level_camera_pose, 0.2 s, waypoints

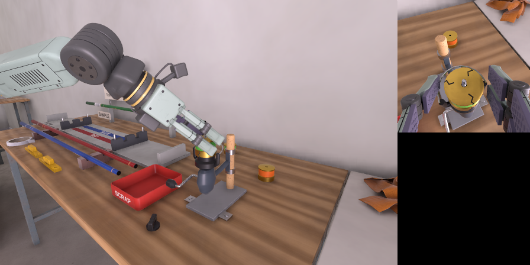R 6 138 430, 67 67 32, 43 0 -90, 60. Camera 309, -1 28 96, 100 3 0
R501534358567567532543500410060

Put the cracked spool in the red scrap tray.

R501534358567567532544500410038
